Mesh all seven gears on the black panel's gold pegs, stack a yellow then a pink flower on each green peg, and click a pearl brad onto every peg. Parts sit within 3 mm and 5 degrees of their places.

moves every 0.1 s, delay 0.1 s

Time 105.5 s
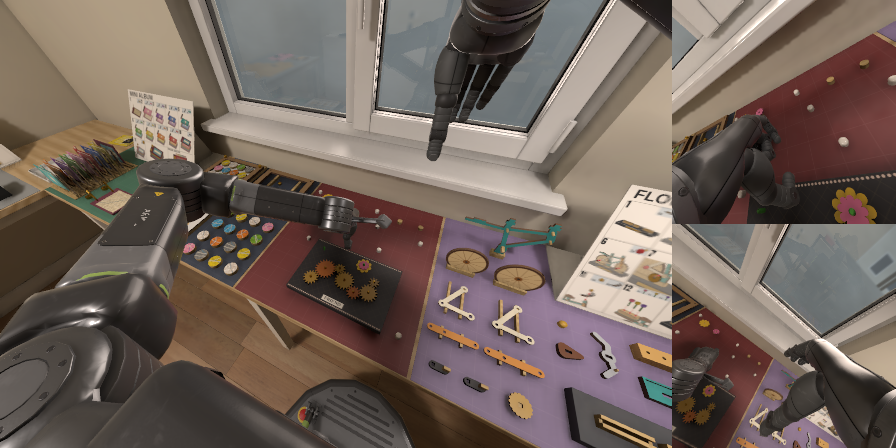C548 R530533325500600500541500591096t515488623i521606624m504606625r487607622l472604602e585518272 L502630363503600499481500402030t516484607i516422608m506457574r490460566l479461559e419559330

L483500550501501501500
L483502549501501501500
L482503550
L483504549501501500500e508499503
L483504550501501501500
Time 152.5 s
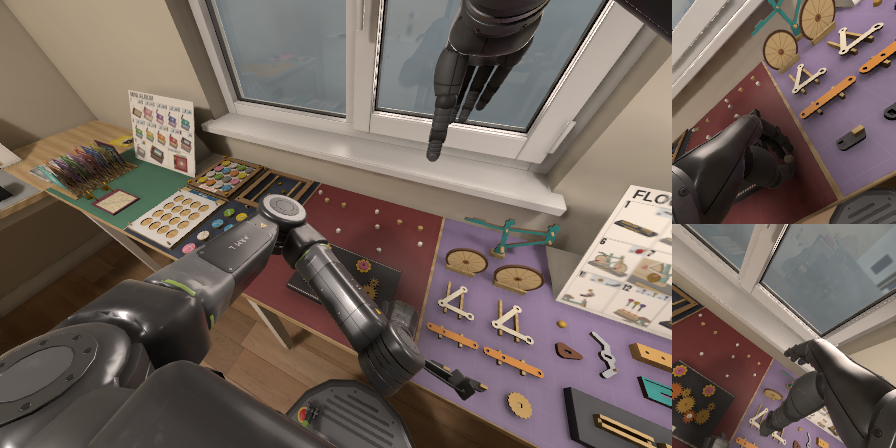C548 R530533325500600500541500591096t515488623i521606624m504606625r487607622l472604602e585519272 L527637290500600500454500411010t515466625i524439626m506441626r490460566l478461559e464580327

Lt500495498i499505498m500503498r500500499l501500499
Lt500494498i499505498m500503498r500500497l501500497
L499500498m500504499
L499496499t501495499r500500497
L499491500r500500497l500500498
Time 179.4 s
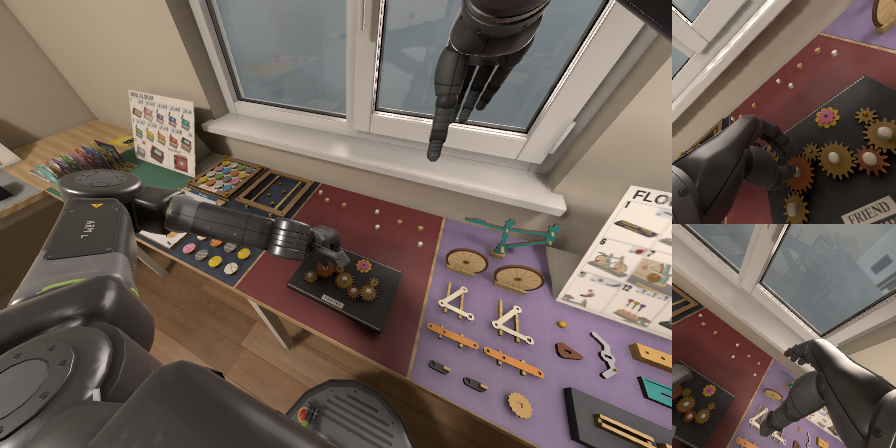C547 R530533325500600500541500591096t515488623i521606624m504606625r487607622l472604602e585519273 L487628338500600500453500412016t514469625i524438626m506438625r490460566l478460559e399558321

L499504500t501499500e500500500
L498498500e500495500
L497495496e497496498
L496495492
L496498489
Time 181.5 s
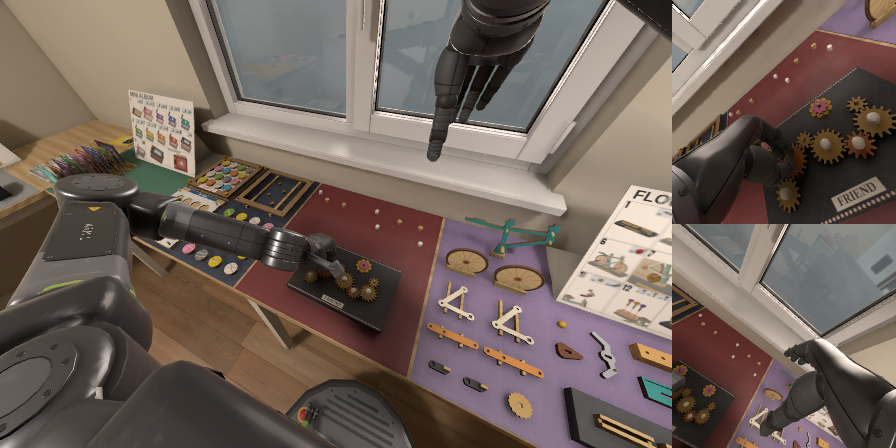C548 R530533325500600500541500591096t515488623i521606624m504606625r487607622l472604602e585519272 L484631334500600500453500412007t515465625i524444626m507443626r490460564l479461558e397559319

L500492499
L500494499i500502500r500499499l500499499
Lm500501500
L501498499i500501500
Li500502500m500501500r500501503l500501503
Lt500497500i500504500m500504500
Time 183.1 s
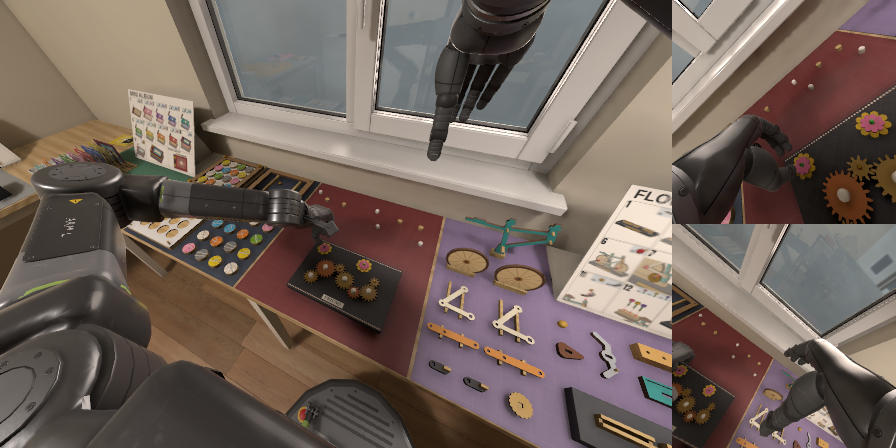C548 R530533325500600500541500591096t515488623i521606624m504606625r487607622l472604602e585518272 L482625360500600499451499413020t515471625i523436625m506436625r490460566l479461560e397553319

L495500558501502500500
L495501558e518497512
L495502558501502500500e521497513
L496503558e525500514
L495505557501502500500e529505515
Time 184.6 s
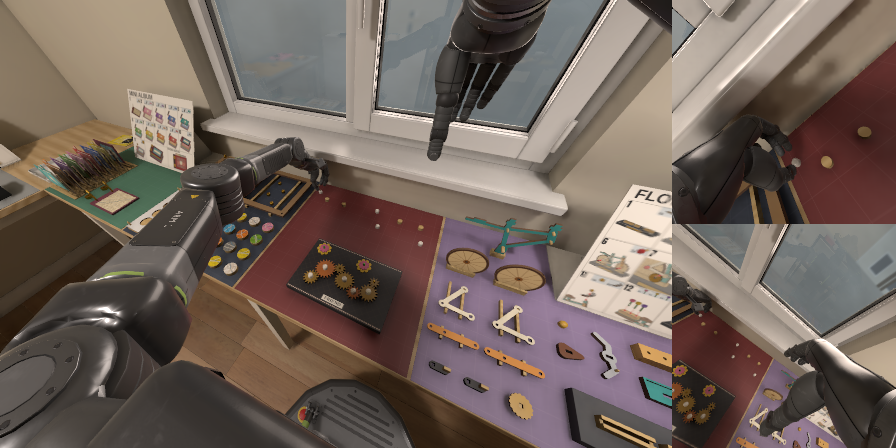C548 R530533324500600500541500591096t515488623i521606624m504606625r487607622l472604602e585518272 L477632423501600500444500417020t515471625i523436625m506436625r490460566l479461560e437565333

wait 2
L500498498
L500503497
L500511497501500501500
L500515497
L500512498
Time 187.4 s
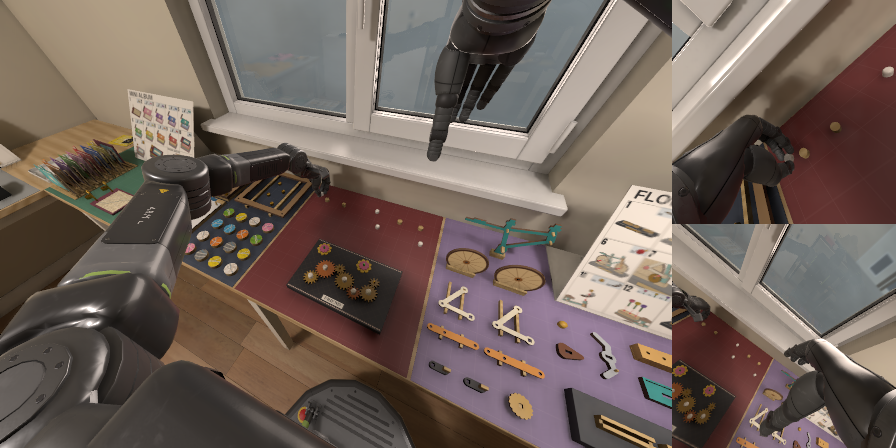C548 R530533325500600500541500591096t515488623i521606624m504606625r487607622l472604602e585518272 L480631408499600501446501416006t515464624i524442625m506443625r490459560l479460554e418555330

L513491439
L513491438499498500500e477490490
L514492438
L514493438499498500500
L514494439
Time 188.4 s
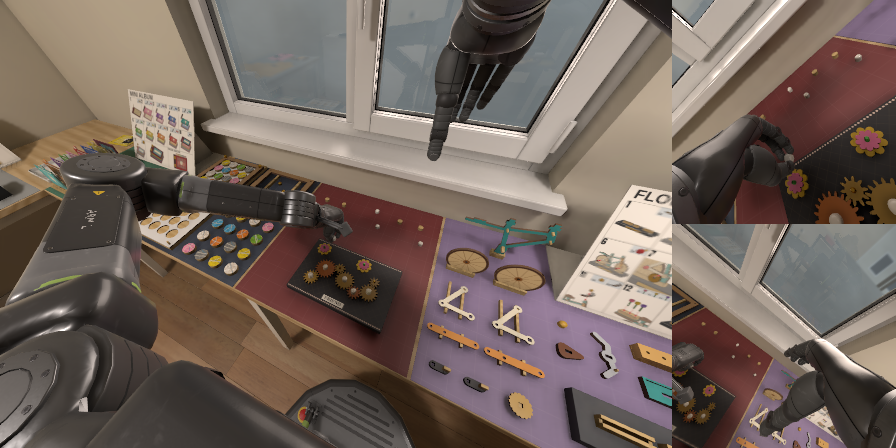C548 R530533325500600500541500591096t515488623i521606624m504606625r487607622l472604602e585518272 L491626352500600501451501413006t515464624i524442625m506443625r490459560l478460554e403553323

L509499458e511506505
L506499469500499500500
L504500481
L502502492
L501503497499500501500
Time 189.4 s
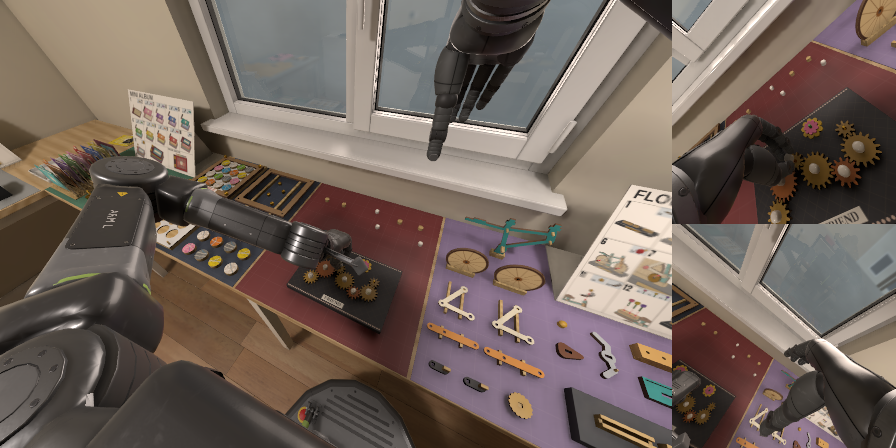C548 R530533325500600500541500591096t515488623i521606624m504606625r487607622l472604602e585519272 L494627333499600500453500412006t515464624i524442625m506443625r490459560l478460554e408556326

L499505498
L500504498
L501504498
L501505499
Lt502495498i498504499
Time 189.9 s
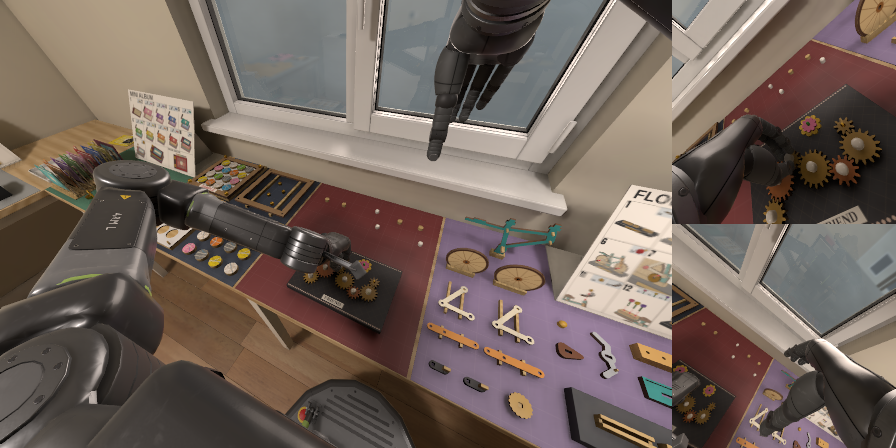C548 R530533325500600500541500591096t515488623i521606624m504606625r487607622l472604602e585519272 L494630333500600501453501412006t515464624i524442625m506443625r490459560l478460554e408558326

hold
hold
hold
Lt500497499i500502499m500501499
Lt499500500i500501500m500499500
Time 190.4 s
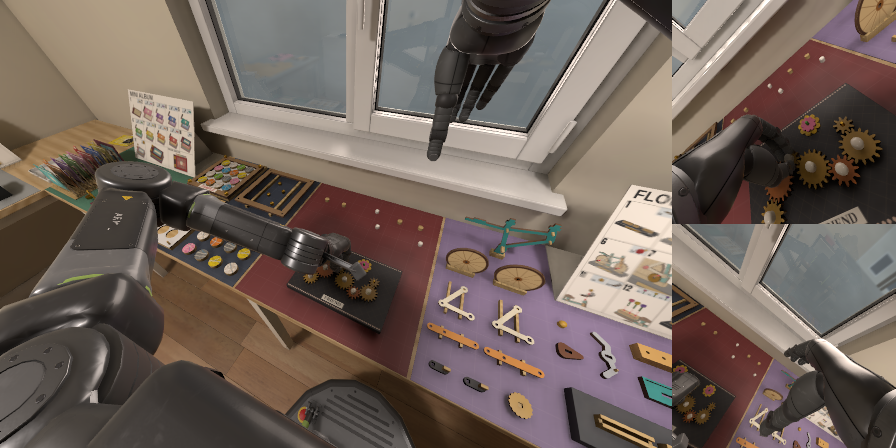C548 R530533325500600500541500591096t515488623i521606624m504606625r487607622l472604602e585519272 L494630333500600501453501412006t515464624i523442625m506444625r490459560l478460554e408558326

Lt500501500i500499500
Lt500502500i500498500m500498500
Lt500502500i500498500m500497500
Lt500502500i500498500
Lm500497500r500500501l500500501
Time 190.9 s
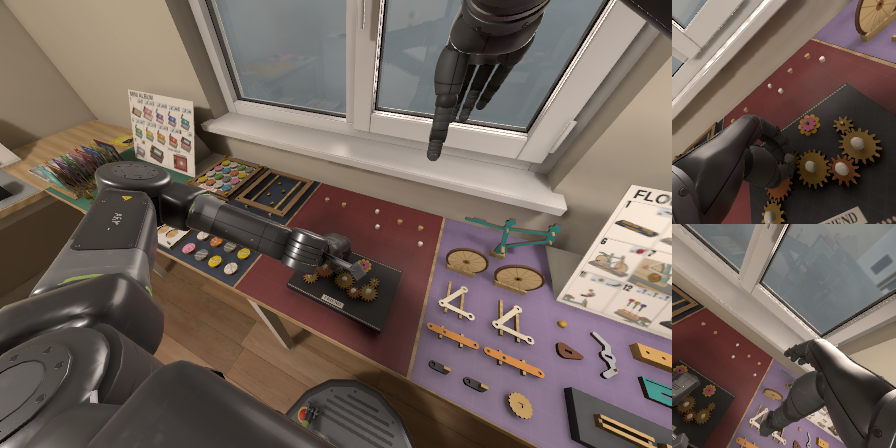C548 R530533325500600500541500591096t515488623i521606624m504606625r487607622l472604602e585519272 L494630333500600501453501412012t515467624i524439625m506440625r490459560l478460554e408558326

Lt500501500r500501503l500500502
L500496499t500501500r500501505l500500503
L500492499
L502489501m501499500
L505490505r500500502l500500502
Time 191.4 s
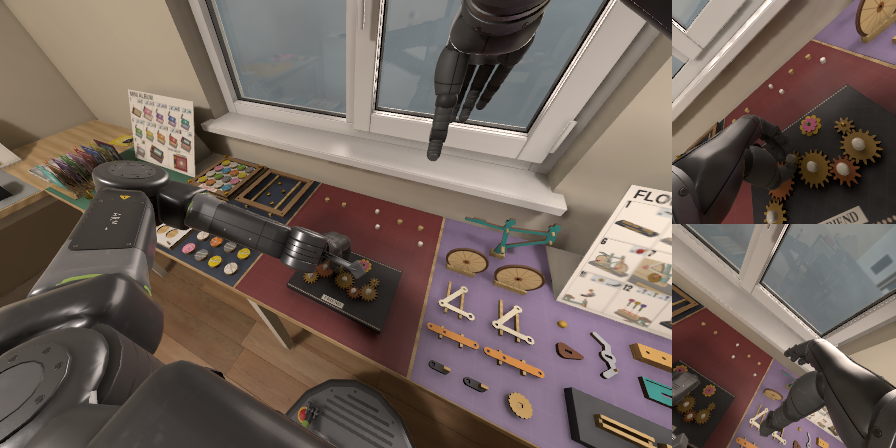C548 R530533325500600500541500591096t515488623i521606624m504606625r487607622l472604602e585519272 L494628333500600501453501412014t515468624i524438625m506438625r490460564l478460557e408557326

L507494508
L507498509
L505504507l501501501
L503510503e505502502
L501512500
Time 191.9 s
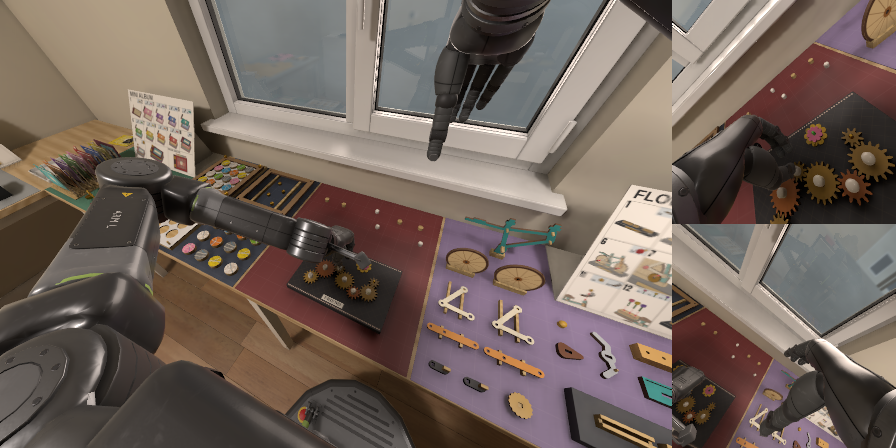C548 R530533325500600500541500591096t515488623i521606624m504606625r487607622l472604602e585519272 L497628337501600501453501412015t515468624i524438625m507438625r490460566l478461559e410557327

hold
L498506499
L498500500
L498496498t501502501
L496494494
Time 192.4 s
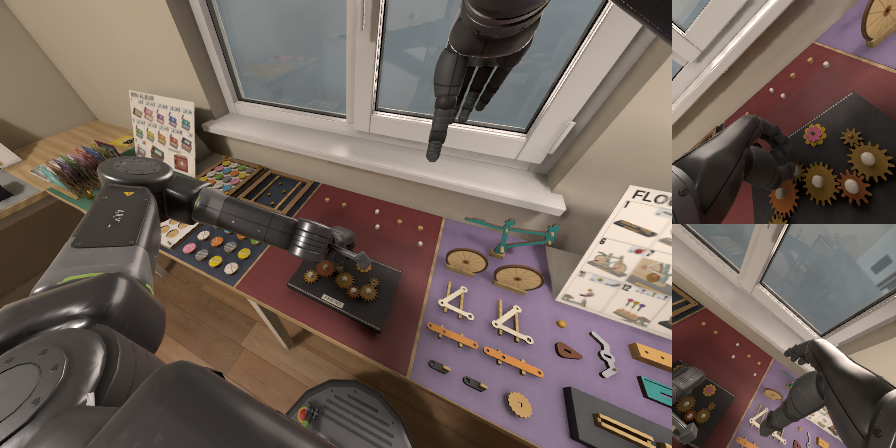C548 R530533325500600500541500591096t515488623i521606624m504606625r487607622l472604602e585519272 L497628337500600500453500412014t515467624i524438625m507438625r490460566l479461559e410557327

L495495489
L494499488
L495505490
L497510495t500499500
L500510497
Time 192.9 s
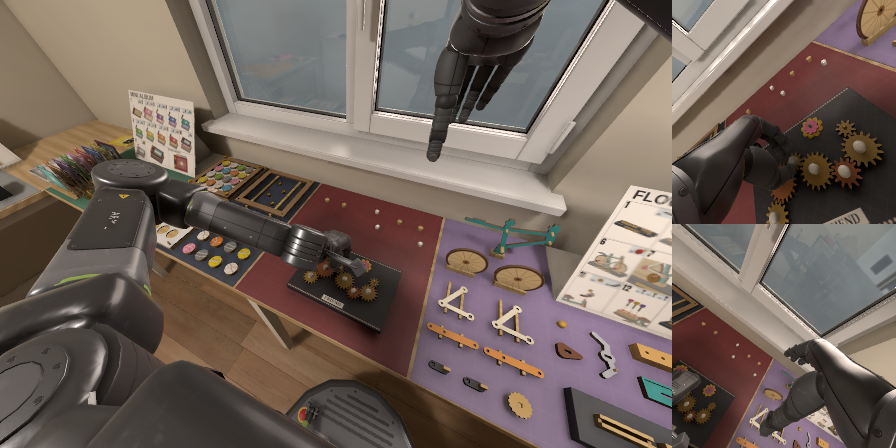C548 R530533325500600500541500591096t515488623i521606624m504606625r487607622l472604602e585519272 L494629333500600501453501412016t515469624i524438625m507438625r490460566l479461559e408557326

hold
L501501499
L500499499
hold
Lt500497500i500503500m500502500
Lt500495500i500505500m500504500
Lt500495500i500505500
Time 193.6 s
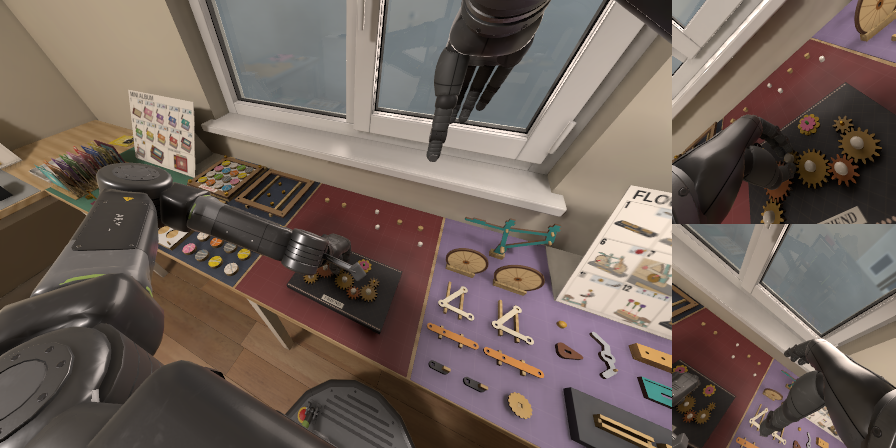C548 R530533325500600500541500591096t515488623i521606624m504606625r487607622l472604602e585519272 L494631333500600501453501412014t515467624i524439625m507438625r490460566l479461559e408559326

Lt500495500i500506500m500504501
Lt500500499i500500499m500504501
Lt500498499i500502499m499500500
Lt500495499i499503499m500501499r500500499
L500497499r500500498l500500499
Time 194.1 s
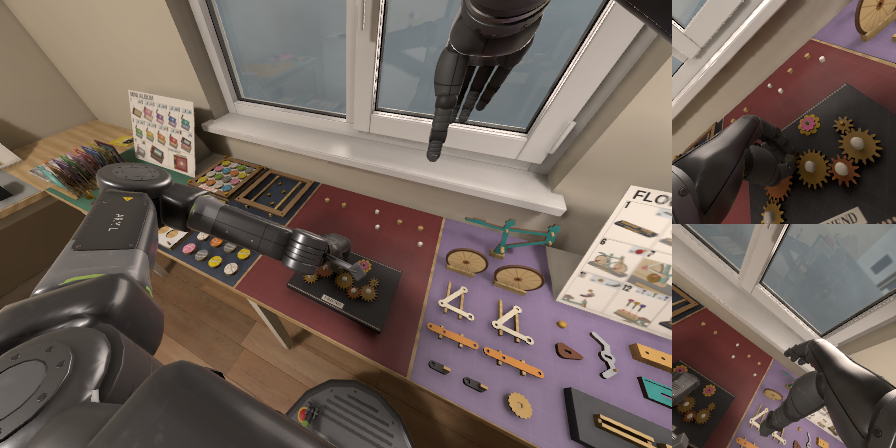C548 R530533325500600500541500591096t515488623i521606624m504606625r487607622l472604602e585519272 L494631333500600501453501412008t515465624i524442625m506442626r490460566l479461559e408559326

L500494499m500501499r500500497l500500498
L500492499
L501493499r500499498
L501495499
hold
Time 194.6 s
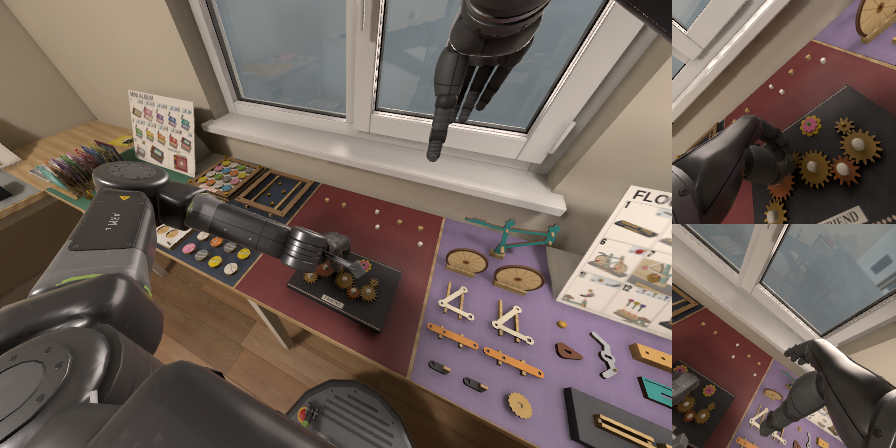C548 R530533325500600500541500591096t515488623i521606624m504606625r487607622l472604602e585519272 L494629333500600501453501412007t514464625i524442626m506442625r490459563l478461557e408558326

hold
hold
L501499499499500500500
hold
L500500499
L500501499
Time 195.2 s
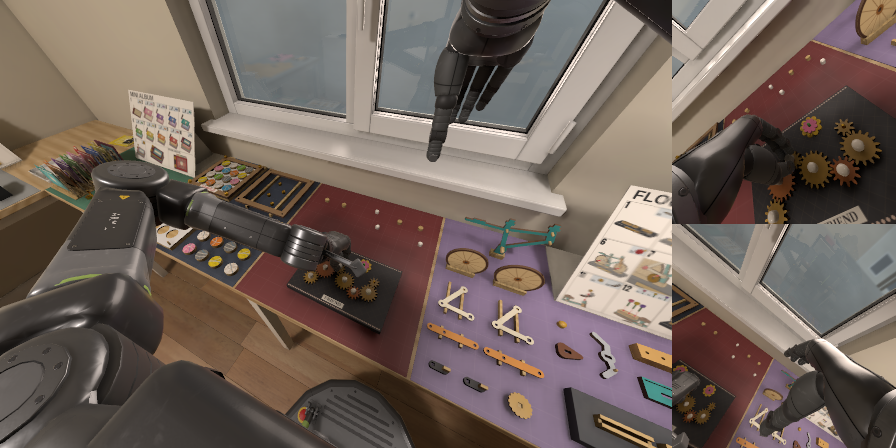C548 R530533325500600500541500591096t515488623i521606624m504606625r487607622l472604602e585519272 L494629333500600500453500412007t514464625i524442626m506442625r490459562l478461557e408558325

L500503499
L501504499
hold
Lt502496499i499504499l501500499
L500499499
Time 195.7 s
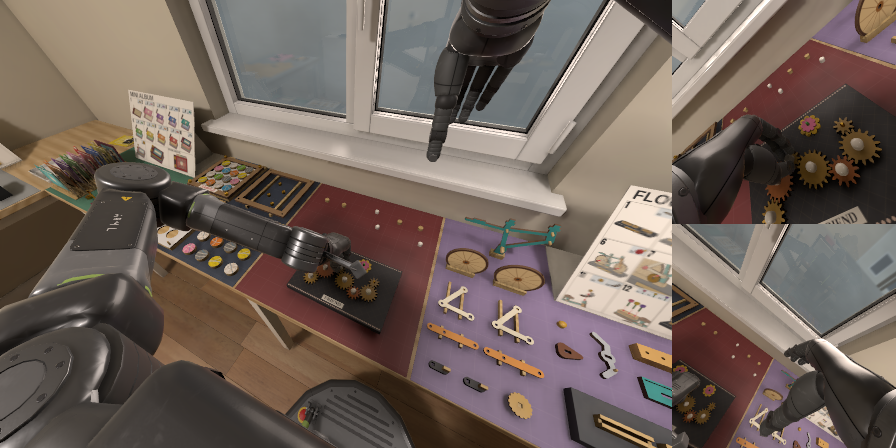C548 R530533325500600500541500591096t515488623i521606624m504606625r487607622l472604602e585519272 L494630333500600500453500412007t514464625i524442626m506442625r490459562l478461557e408559326

Le501497501
hold
hold
hold
Lt500498499i500502499
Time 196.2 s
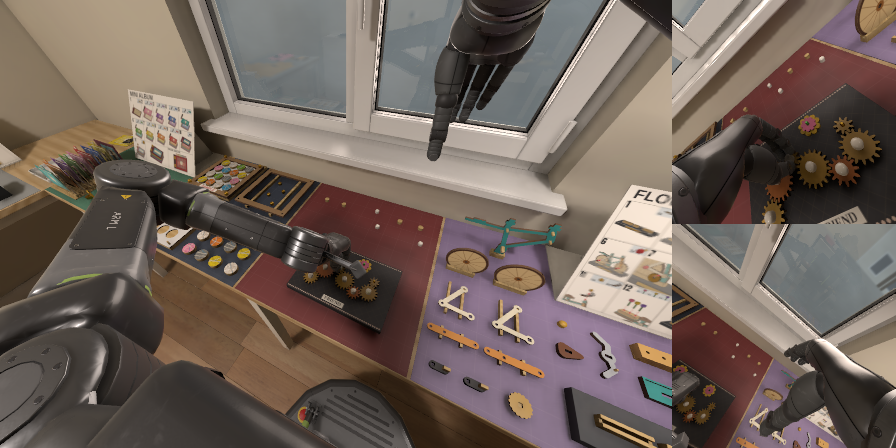C548 R530533325500600500541500591096t515488623i521606624m504606625r487607622l472604602e585518272 L494630333500600500453500412007t515464625i524442626m506442625r490459562l479461556e408558326

Lt500499500i500499500m500501500
Lt500501500m500499500
Lt500502500i500498500m500498500
Lt500503500i500498500m500497500
Lt500503500i500497500m500496500
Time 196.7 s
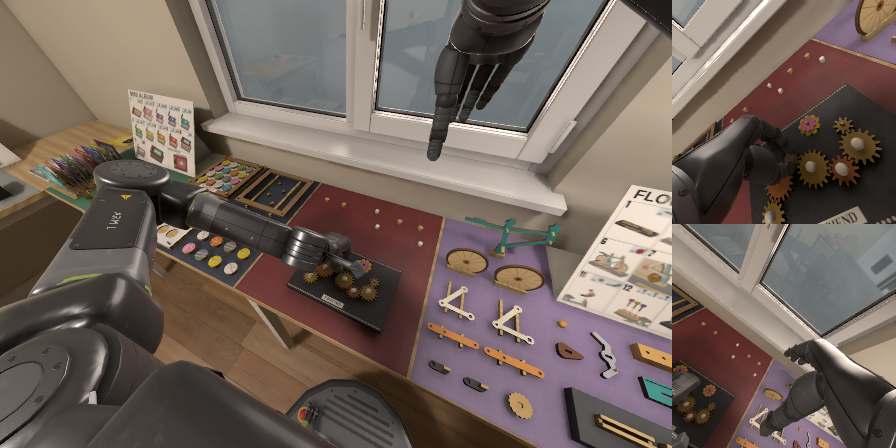C548 R530533325500600500541500591096t515488623i521606624m504606625r487607622l472604602e585519272 L494630333500600500453500412010t515466625i524441626m506441625r490459562l479461556e408558326

Lt500504500i500496500r500500501l500500501
Lt500502499i500498499m500499500r500500502l500500502
hold
Lt500499499r500500502l500500502
L500496499i500501500
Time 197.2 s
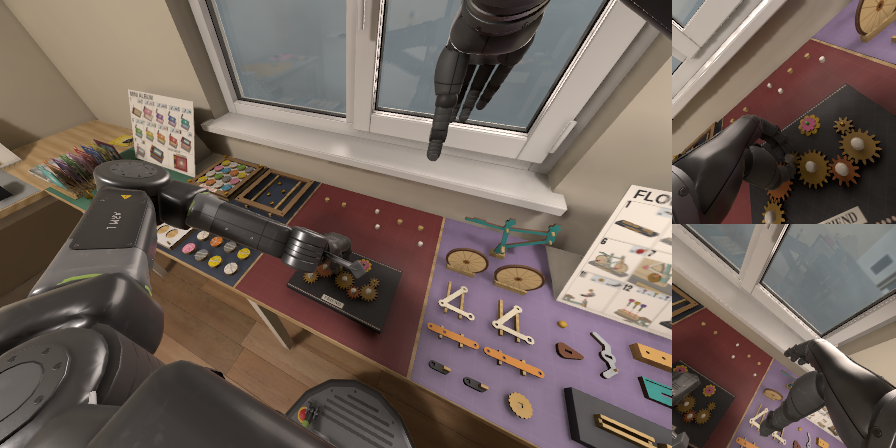C548 R530533325500600500541500591096t515488623i521606624m504606625r487607622l472604602e585519272 L494630333500600500453500412016t515469624i524437625m506438625r490459564l479461558e408558326

L500492499
L502490501r500501501
L504491504
L506494508
L507498509
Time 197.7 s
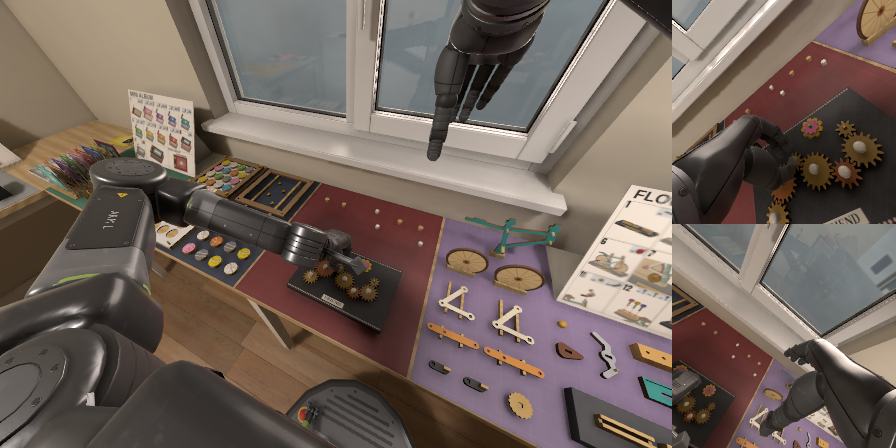C548 R530533325500600500541500591096t515488623i521606624m504606625r487607622l472604602e585519272 L495627334500600500453500412015t515468624i524438625m506438625r490460566l478461559e408556326

L506504507
L503511503
L501512500
hold
L499506500t501499501
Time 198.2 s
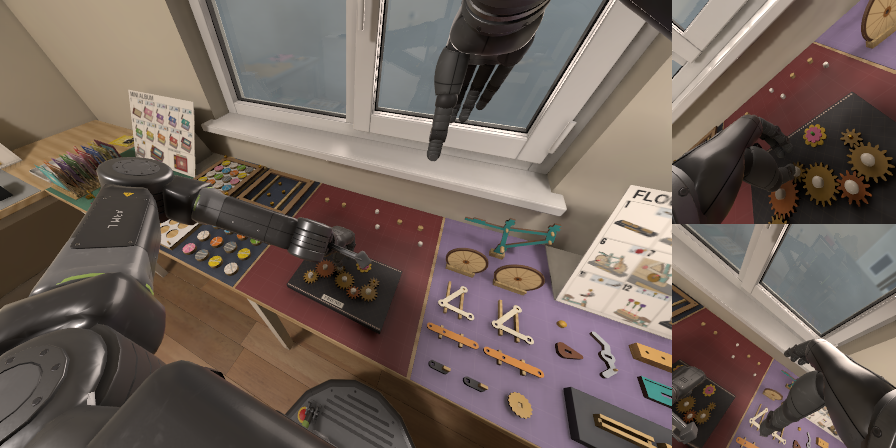C547 R530533325500600500541500591096t515488623i521606624m504606625r487607622l472604602e585519273 L497628337501600500453500412016t514469624i524438625m506438625r490460566l478461559e410557327

L499499500
L498495498t502500501
L496494494e497496498
L495496490e496496498
L494499488
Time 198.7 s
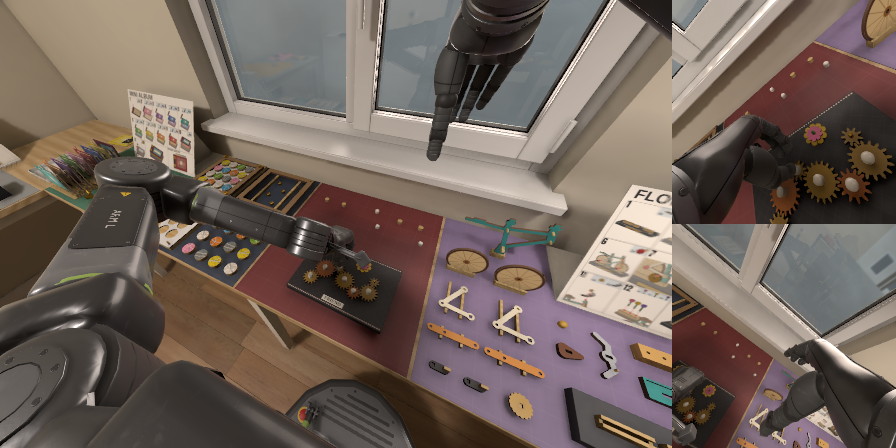C548 R530533325500600500541500591096t515488623i521606624m504606625r487607622l472604602e585518272 L496627335500600499453500412015t515468625i524438625m506438625r490460566l478461559e409556326

L495505490t499500500
L497510495
L500510498
hold
hold
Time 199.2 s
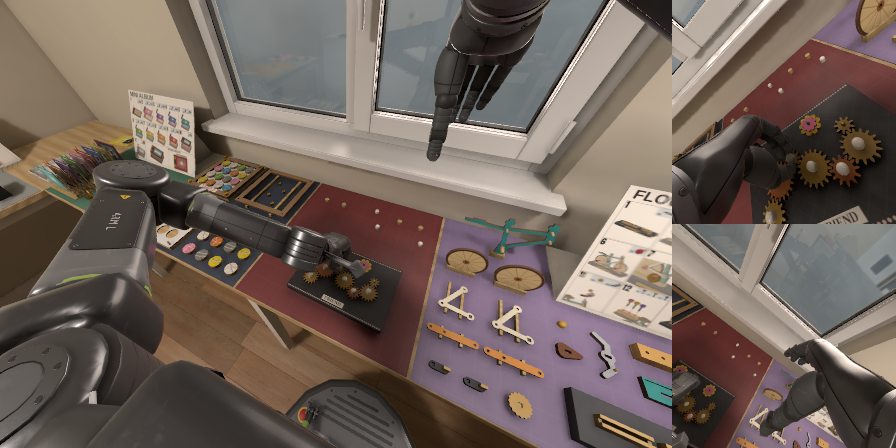C548 R530533325500600500541500591096t515488623i521606624m504606625r487607622l472604602e585519272 L494630333500600500453500412015t515468625i524438625m506438625r490460566l478461559e408558326

hold
Lt500497500i500503500m500502500
L500499499t500494500i500505500m500504500
Li500505500m500504500
Lt500494500m500505500
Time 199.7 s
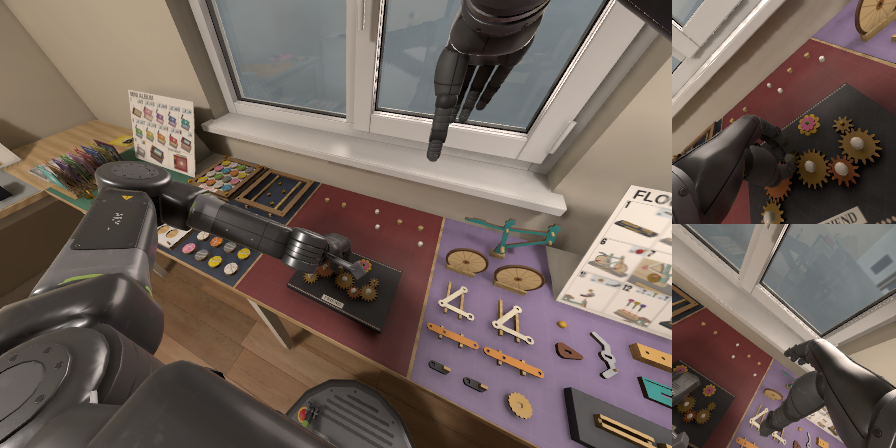C548 R530533325500600500541500591096t515488623i521606624m504606625r487607622l472604602e585519272 L494631333500600500453500412008t515465625i524441626m506441625r490460566l478461559e408558326

Lt500500499i499500499m500505500
Lt500497499i499503499m500500499
Lt501495498i499504499m500500499r500500499l500500499
L500497499r500499498
L500494499l501500498
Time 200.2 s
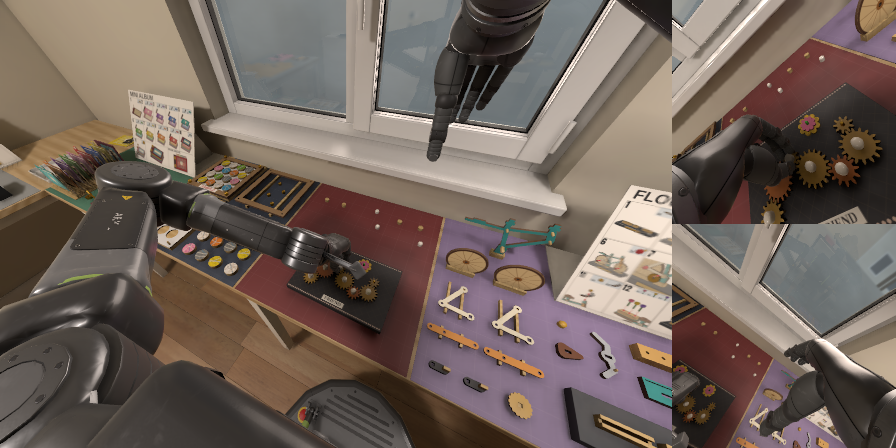C548 R530533325500600500541500591096t515488623i521606624m504606625r487607622l472604602e585519272 L494631333500600500453500412007t515464625i524442626m506442625r490460565l478461559e408558326

L500492499r500499498
L501492499
hold
Lr500500499l500500499
Lt499502501i500501500m500501500r500501503l500500502
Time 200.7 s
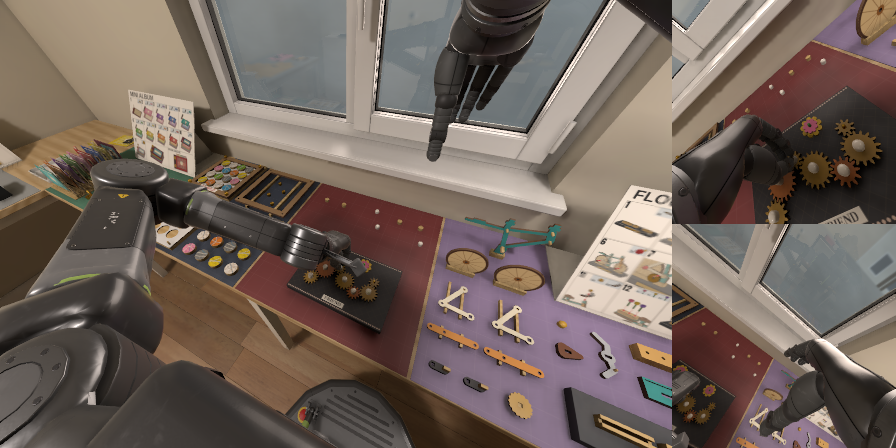C548 R530533325500600500541500591096t515488623i521606624m504606625r487607622l472604602e585519272 L494628333500600500453500412001t516460623i523445625m506443625r490459563l479461557e408557326

Lt499499501i500504500m500504500
hold
L500498499t500508500i500491500m500494500l500500501
L500496499t500511500i500487500m500490500
L504493504i500489500
L511490513
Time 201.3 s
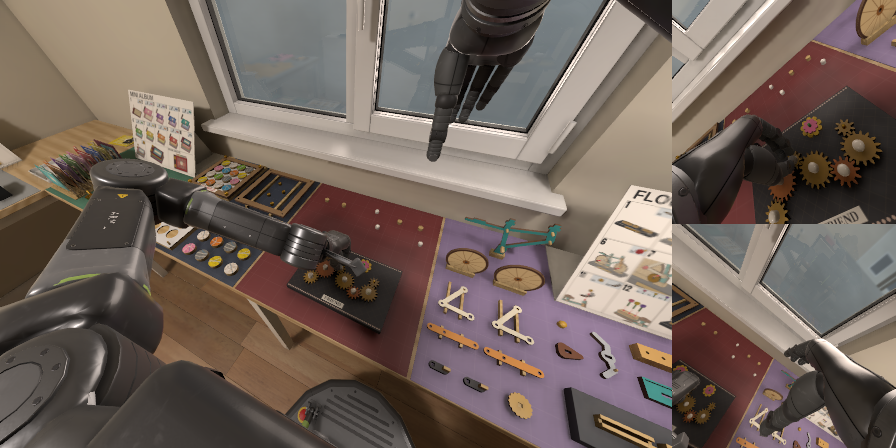C548 R530533325500600500541500591096t515488623i521606624m504606625r487607622l472604602e585519272 L494628333500600500453500412014t515468624i524438625m506438625r490460566l479461559e408557326

L521490525e518492509
L529493537e526492512
L534498543e532495513
L536502546e534500512
L535505546e537503511
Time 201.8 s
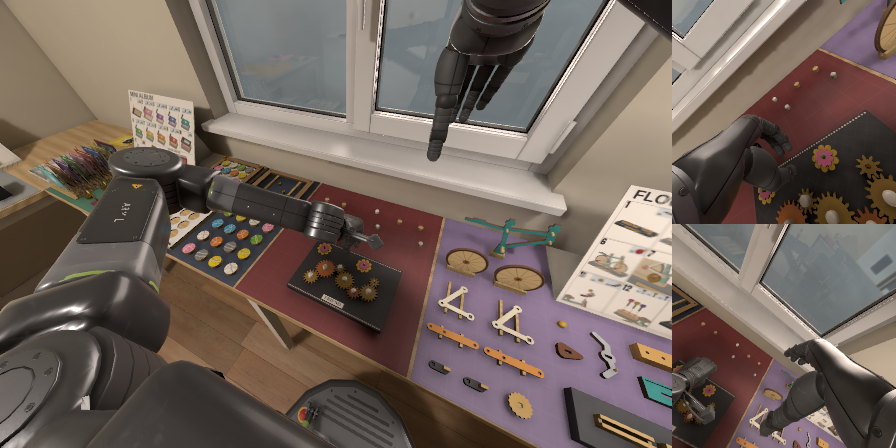C548 R530533325500600500541500591096t515488623i521606624m504606625r487607622l472604602e585519272 L506625349500600499453499412020t515471624i524436625m506436625r490460566l479461559e420554331

L535507545501500500500e539504510
L534508543
L531508539
L524508531
L517506522
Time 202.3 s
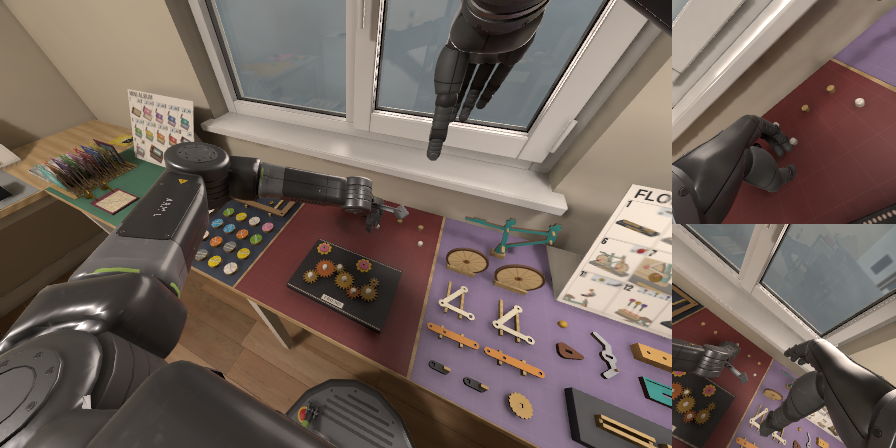C548 R530533325500600500541500591096t515488623i521606624m504606625r487607622l472604602e585518272 L523629370500600499453499412020t515471624i524436625m506436625r490460566l479461559e438556334

L511505513
L505503505
L501502501
hold
hold
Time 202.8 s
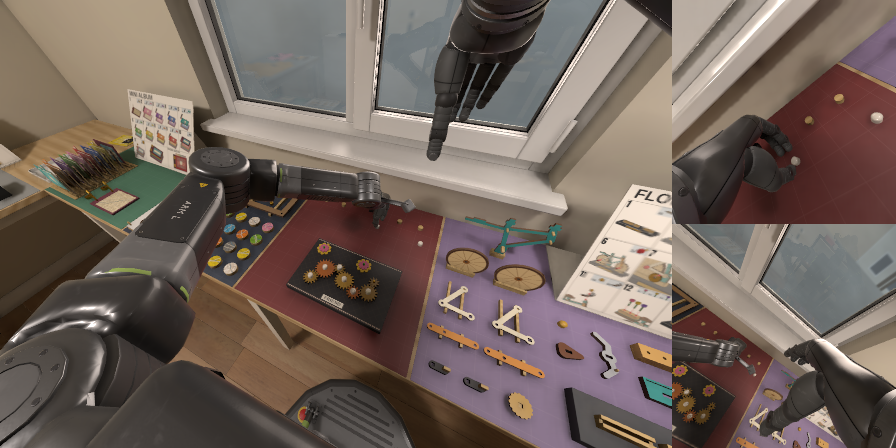C548 R530533325500600500541500591096t515488623i521606624m504606625r487607622l472604602e585518272 L526631375500600500453500412020t515471624i524436625m506436625r490460566l479461559e442558334

hold
L500508499
L501516499e505507499
L501518499
L501510499
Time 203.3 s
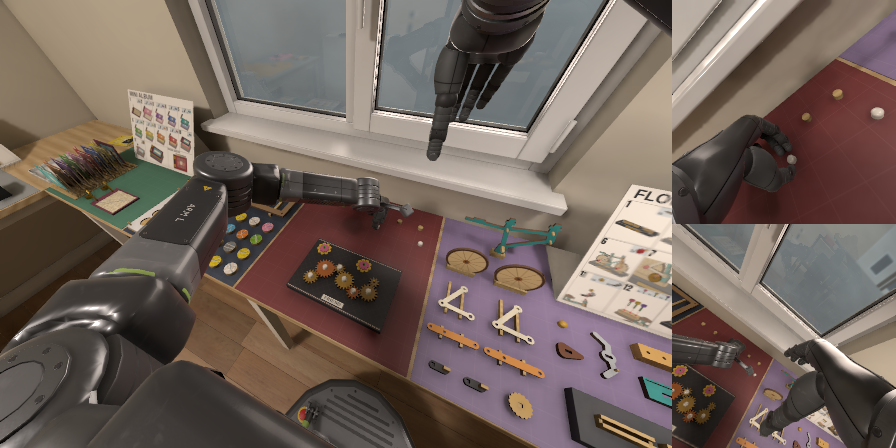C548 R530533325500600500541500591096t515488623i521606624m504606625r487607622l472604602e585518272 L527636375500600500453500412020t515471624i524436625m506436625r490460566l479461559e442560334

hold
hold
L499501499
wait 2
Lt500495500i500504500m500504500
hold
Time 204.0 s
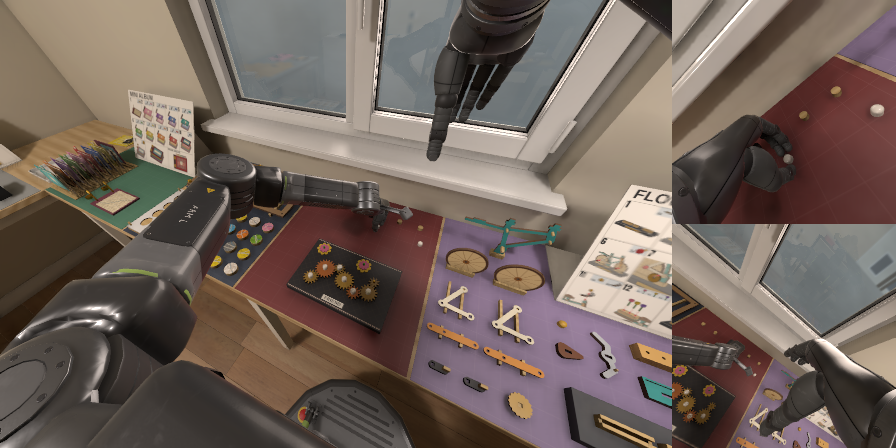C548 R530533325500600500541500591096t515488623i521606624m504606625r487607622l472604602e585518272 L527638375500600500453500412019t515470624i524437625m506436625r490460566l479461559e443561334

Li500504500m500504500
Lt500494500i500504500m500504500
Lt500493499i500504500m500504500
Lt501496499i500501500m500501500
Lt501490497i500503499m500503499r500500498l500500499
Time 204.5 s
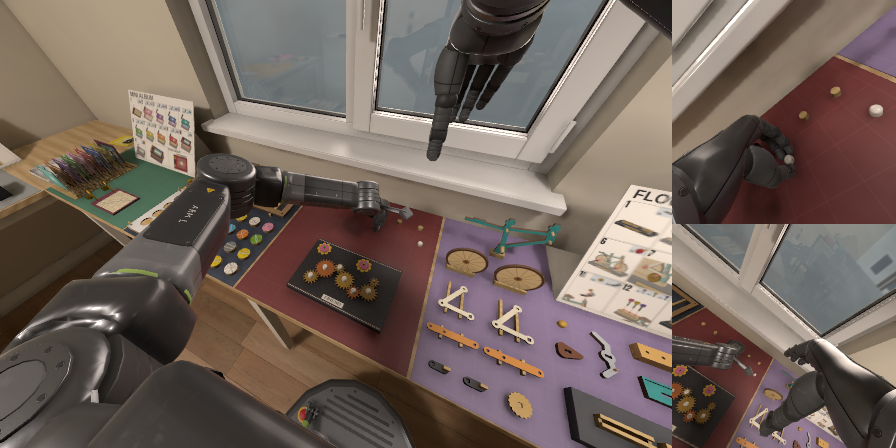C548 R530533325500600500541500591096t515488623i521606624m504606625r487607622l472604602e585519272 L527637375500600500453500412011t515468625i524443625m506442625r490460566l479461559e443561334

Lr500500497l501500497
hold
L500500499r500500497
L500496499i499502500r500500497l500500498
L500492498l500500498
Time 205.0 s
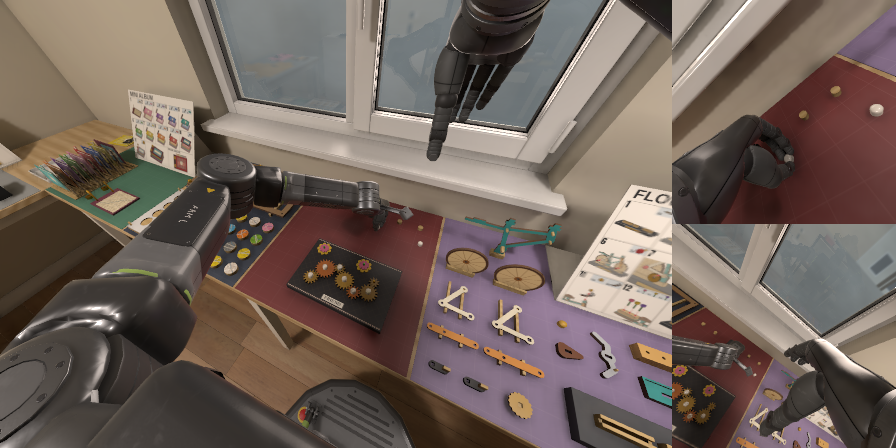C548 R530533325500600500541500591096t515488623i521606624m504606625r487607622l472604602e585518272 L527637375500600500453500412006t515464624i524443625m506443625r490460562l479461556e443561334

L498486489t501495499i499503499m500502499r500499498l500499498
L496483476
L493482459r500499499l500499499e484490500
L491484448e485490500
L490486441t500495499r499499499e486493499
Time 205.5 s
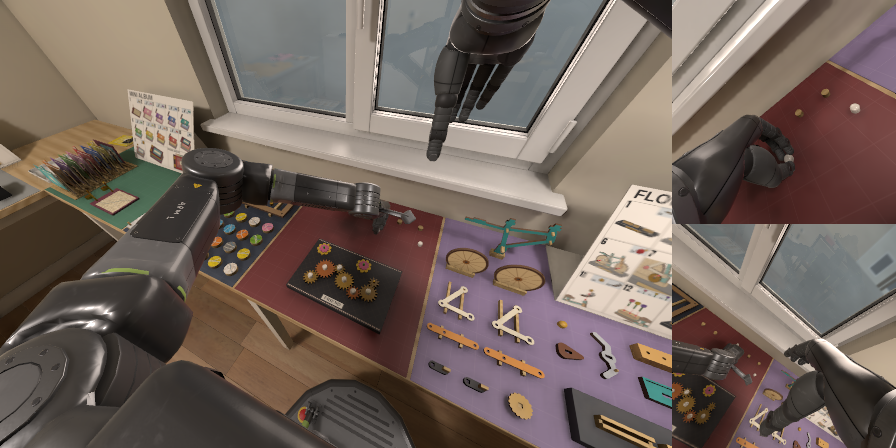C548 R530533325500600500541500591096t515488623i521606624m504606625r487607622l472604602e585518272 L524630361500600501453501412007t515465624i524443625m506443625r490459560l479460554e437557334

L490488440e489497499
L491490439e494500499
L491494440e499502500
L491496445e503503500
L492497450e506505500
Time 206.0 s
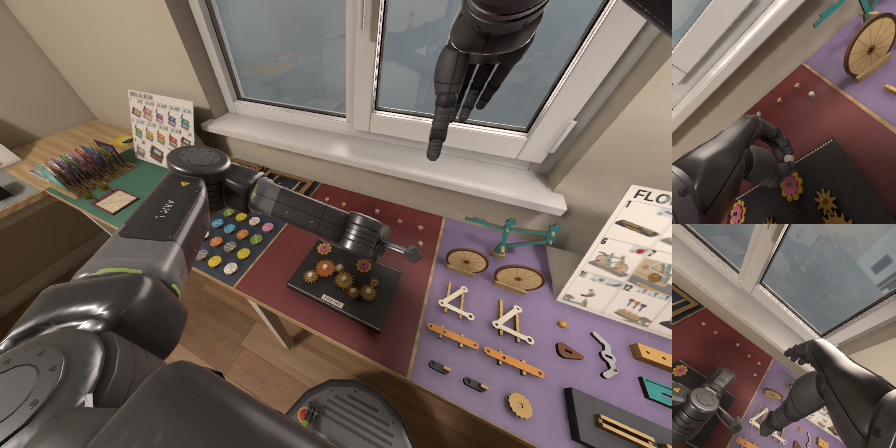C548 R530533325500600500541500591096t515488623i521606624m504606625r487607622l472604602e585518272 L519626333500600501453501412007t515465625i524443625m506443625r490459559l478459554e434557334

L494498462e507505500
L496499474e505503501
L498502486
L500503494
hold
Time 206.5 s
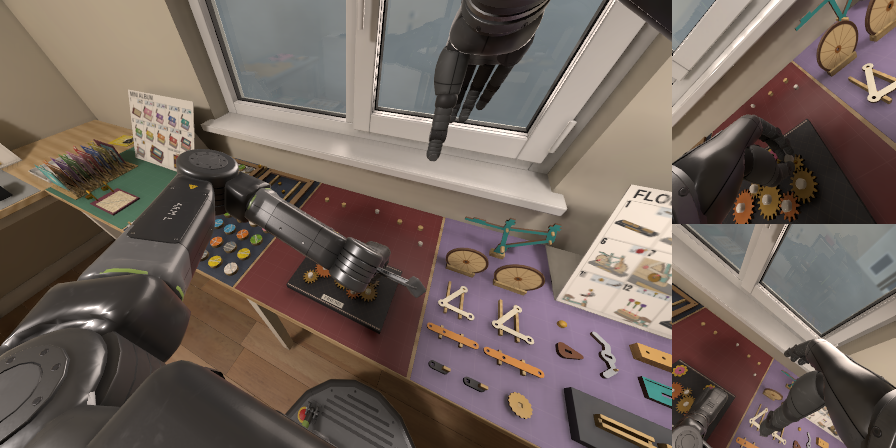C548 R530533325500600500541500591096t515488623i521606624m504606625r487607622l472604602e585518272 L517627322500600500453500412007t515465625i524443625m506443625r490459559l478459554e436559334

L500500499
hold
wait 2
L500501499
L499504499
L499505499
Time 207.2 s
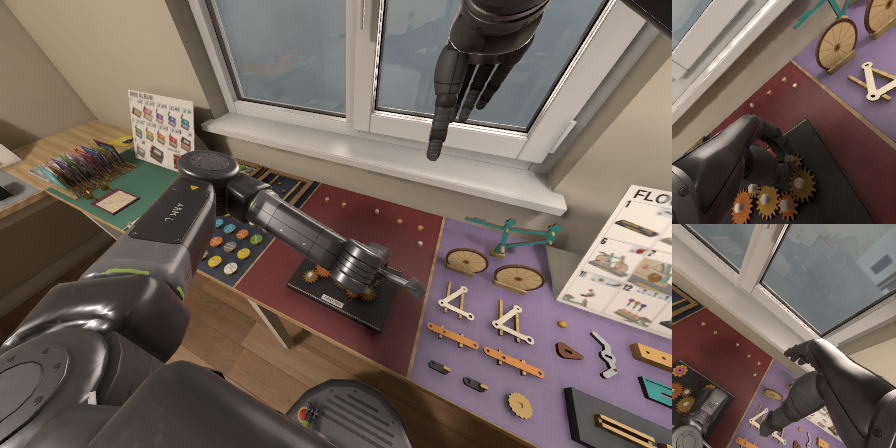C548 R530533325500600500541500591096t515488623i521606624m504606625r487607622l472604602e585518272 L517628322500600500453500412007t515465625i524443625m506443625r490459559l478459554e436560334

L500504499
L500504499
L500504499
L500503499
hold
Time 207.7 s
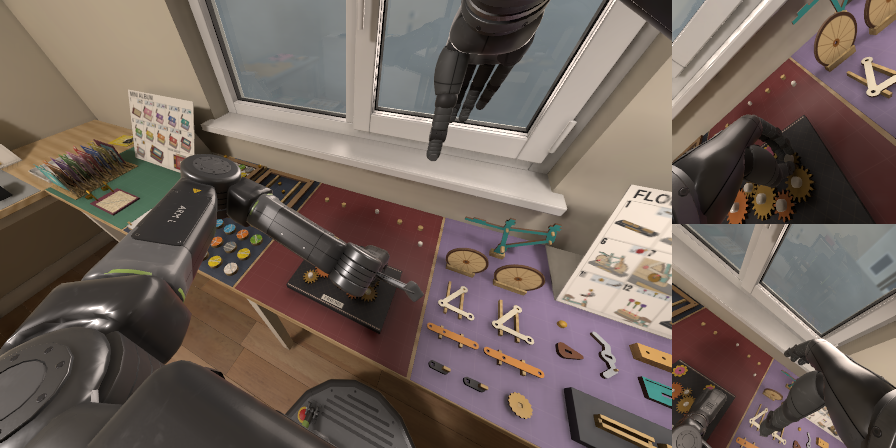C548 R530533325500600500541500591096t515488623i521606624m504606625r487607622l472604602e585518272 L517630322500600500453500412007t515465625i524443625m506443625r490459559l478459554e436561333

hold
hold
Lt501497500i500502500m500501500
Lt500499500i500501500m500501500
Lt500501500i500499500m500499500
Lt500502500i500498500m500498500
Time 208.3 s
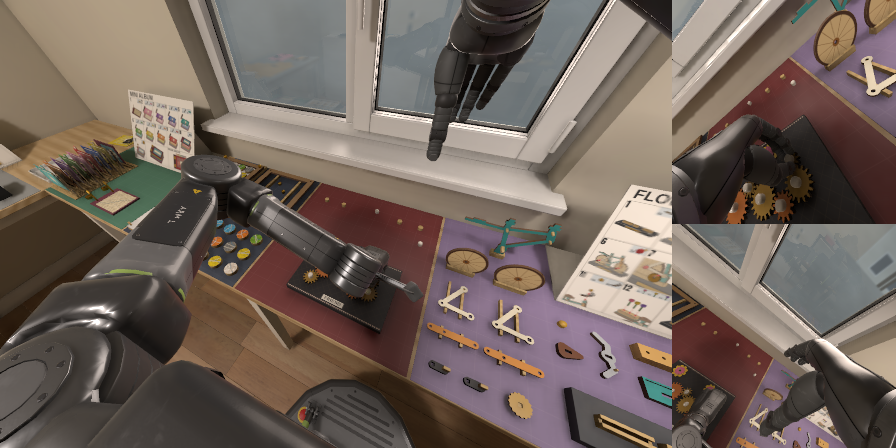C548 R530533325500600500541500591096t515488623i521606624m504606625r487607622l472604602e585518272 L517630322500600500453500412008t515466625i524443626m506443625r490459559l478459554e436561333

Lt500502500i500497500m500497500
Lt500503500i500497500m500497500
Lr500500501l500500501
Lt500501499m500498500r500501503l500500502
Lr500501505l500500503
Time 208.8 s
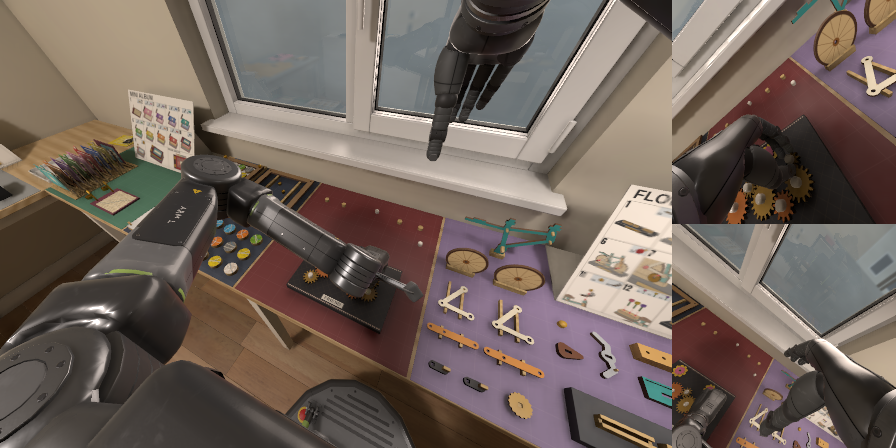C548 R530533325500600500541500591096t515488623i521606624m504606625r487607622l472604602e585518272 L517630322500600500453500412015t514469625i524439625m506439625r490459560l478459554e436561333

Lr500501505l500500502
L500496499r500500502l500500502
L500492499r500500502
L502489501
L504490505l501500501
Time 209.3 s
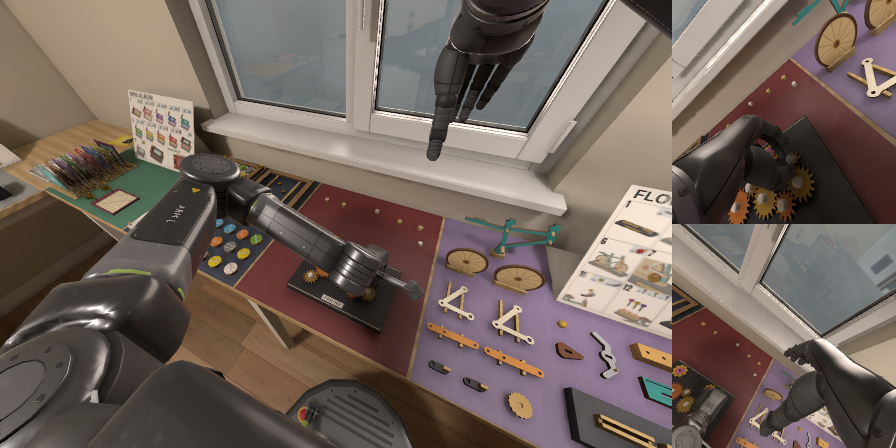C548 R530533325500600500541500591096t515488623i521606624m504606625r487607622l472604602e585518272 L517628322500600500453500412015t515469624i524439625m506438625r490460565l478460558e436560334

L505494508
L506498509
L505504507l500501501
L503510504e502504500
L501512500e502505500
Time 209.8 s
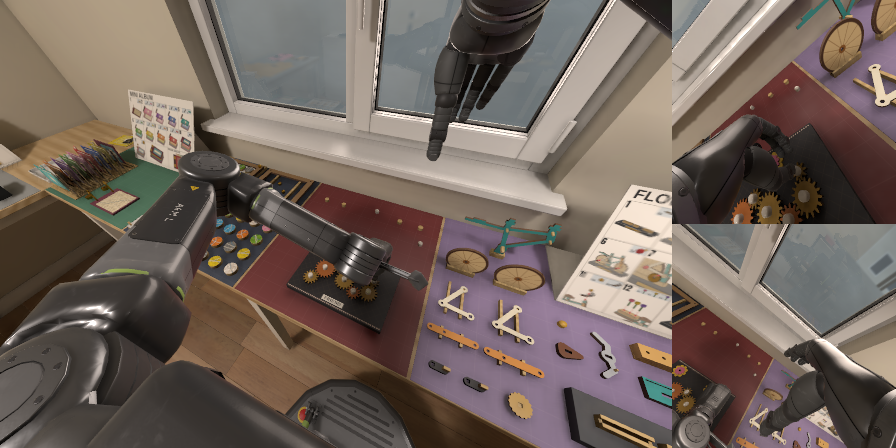C548 R530533325500600500541500591096t515488623i521606624m504606625r487607622l472604602e585518272 L519628326500600500453500412015t515469624i524439625m506438625r490460566l478460559e437560334

Lt501499500e501504500
L498506500t501499501
L498500500t502499501
L497496498
L496495494
